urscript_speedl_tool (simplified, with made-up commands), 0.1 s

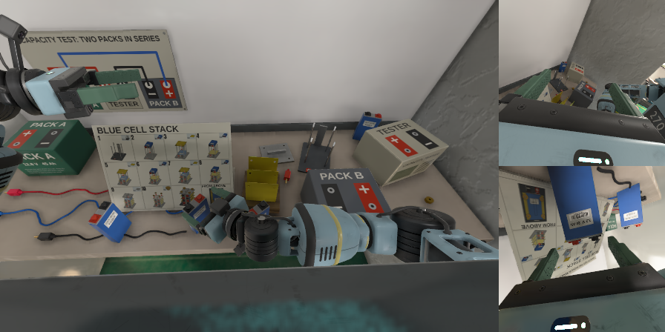R -128 487 290, -73 34 58, -62 -1 -78, 93. L -207 179 351, 93 7 35, 36 -23 -90, 110. Base. Camera 634, 0 75 66, 100 0 0

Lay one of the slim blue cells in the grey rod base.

right: speedl(in_tool([0.028, 0.015, 0.084, 0.00, 0.00, 0.00]), a=5)
right: rq_move(39)
left: speedl(in_tool([0.000, 0.000, 0.000, 0.00, 0.00, 0.00]), a=5)
left: rq_move(0)
set_base([0.000, 0.000, 0.00])
